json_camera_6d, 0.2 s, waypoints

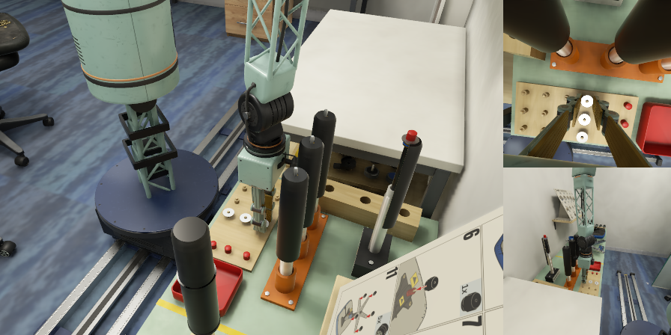R 30 132 1007, 0 76 65, -40 60 -69, 30. Base. Camera 799, 0 -76 -65
{"arm": {"position": [0.030, 0.132, 1.007], "rotation": [0.917, 0.259, -0.303, -0.399, 0.601, -0.692], "gripper": 0.030}, "base": [0.000, 0.000, 0.000]}

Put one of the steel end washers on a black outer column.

{"arm": {"position": [0.030, 0.130, 1.005], "rotation": [0.917, 0.259, -0.304, -0.399, 0.601, -0.692], "gripper": 0.024}, "base": [0.000, 0.000, 0.000]}
